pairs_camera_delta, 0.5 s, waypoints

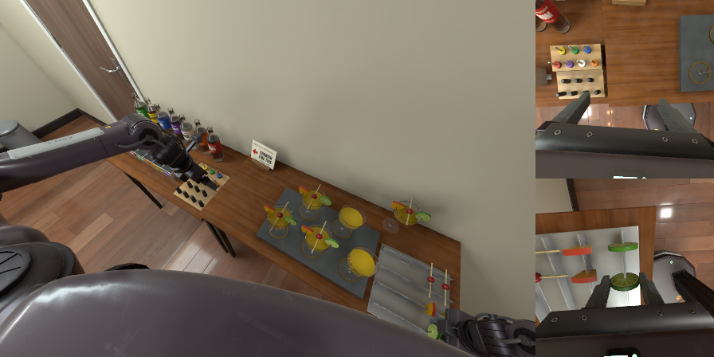R 509 469 593, 0 57 82, -48 72 -50, 46. L -235 0 712, 19 37 91, 78 51 -37, 110. Base. Camera 822, 0 -58 -81

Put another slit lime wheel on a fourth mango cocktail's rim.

R: position x=-58 y=-146 z=+4 rotation rx=+0.1 ry=-19.3 rz=-27.9 grip=-1 | L: position x=-1 y=+0 z=+0 | base forward=+0 left=+0 turn_left=+0.0
